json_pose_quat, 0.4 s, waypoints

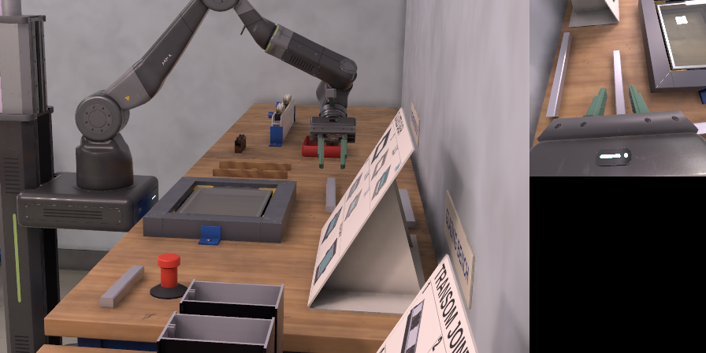R 646 -51 85, 4 -71 -71, -100 -5 -1, 40. Base. Camera 731 -1943 495, -13 96 -23, 99 13 1
{"arm": {"position": [0.646, -0.051, 0.085], "rotation": [0.262, 0.669, -0.637, 0.279], "gripper": 0.040}, "base": [0.000, 0.000, 0.000]}

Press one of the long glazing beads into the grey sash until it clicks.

{"arm": {"position": [0.645, -0.056, 0.063]}, "base": [0.001, 0.000, 0.000]}
